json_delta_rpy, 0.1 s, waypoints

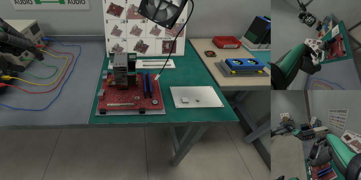R 513 -80 363, -45 57 -69, 61 76 23, 52, tips 15 0 125, 15 88 126, 6 45 62, -10 43 56, -22 42 51. L 452 235 224, 45 -18 -87, -35 86 -36, 21, tips 15 -22 124, 15 -72 125, 6 -44 75, -10 -40 66, -21 -39 60. Base. Camera 191 -2 399, 69 -2 -72, -2 -100 1

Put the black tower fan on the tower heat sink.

{"right": {"position": {"x": -18.1, "y": 90.4, "z": -10.0}, "rotation": {"roll": 13.6, "pitch": -1.5, "yaw": 20.5}, "grip": 0.38, "thumb": {"thumb_x": 1.9, "thumb_y": 36.7, "thumb_z": -3.0}, "index": {"index_x": 3.1, "index_y": -35.3, "index_z": -5.9}, "middle": {"middle_x": 0.0, "middle_y": -0.8, "middle_z": 0.6}, "ring": {"ring_x": 0.5, "ring_y": -1.2, "ring_z": 0.9}, "little": {"little_x": 0.4, "little_y": 0.0, "little_z": -0.1}}, "left": {"position": {"x": -0.9, "y": -40.0, "z": -30.0}, "rotation": {"roll": 8.8, "pitch": -12.6, "yaw": -29.2}, "thumb": {"thumb_x": 0.2, "thumb_y": -0.2, "thumb_z": 0.0}, "index": {"index_x": -0.1, "index_y": -0.1, "index_z": 0.0}, "middle": {"middle_x": -0.1, "middle_y": 0.2, "middle_z": 0.3}, "ring": {"ring_x": 0.0, "ring_y": 0.0, "ring_z": 0.1}, "little": {"little_x": -0.2, "little_y": 0.0, "little_z": 0.3}}, "base": {"forward": 0.2, "left": -0.4, "turn_left": 0.0}}
